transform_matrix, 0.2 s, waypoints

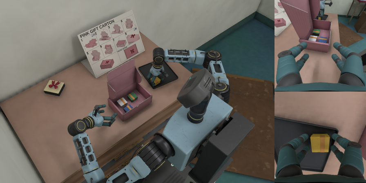R 484 -241 830, 0 -1 -100, 6 100 -1, 59, tips 19 -38 131, 19 38 131, -19 38 131, -19 -38 131. L 440 178 930, 9 -88 -47, -99 -11 0, 66, tips 18 41 131, 19 -41 131, -19 -40 131, -19 41 131. Base. Camera -181 576 2072, 43 -43 -79, -69 -73 2
right matrix: -0.998 0.058 0.000 0.484 0.058 0.998 -0.007 -0.241 -0.001 -0.007 -1.000 0.830; gripper: 0.059; thumb: 0.019 -0.038 0.131; index: 0.019 0.038 0.131; middle: -0.019 0.038 0.131; ring: -0.019 -0.038 0.131
left matrix: 0.054 -0.994 0.092 0.440 -0.465 -0.107 -0.879 0.178 0.884 0.005 -0.468 0.930; gripper: 0.066; thumb: 0.018 0.041 0.131; index: 0.019 -0.041 0.131; middle: -0.019 -0.040 0.131; ring: -0.019 0.041 0.131
base: 0.000 0.000 0.000

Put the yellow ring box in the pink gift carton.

right matrix: -0.998 0.058 0.001 0.484 0.058 0.998 -0.007 -0.241 -0.001 -0.007 -1.000 0.830; gripper: 0.050; thumb: 0.019 -0.033 0.131; index: 0.019 0.033 0.131; middle: -0.019 0.033 0.131; ring: -0.019 -0.033 0.131
left matrix: 0.053 -0.994 0.092 0.440 -0.465 -0.107 -0.879 0.178 0.884 0.004 -0.468 0.930; middle: -0.019 -0.041 0.131
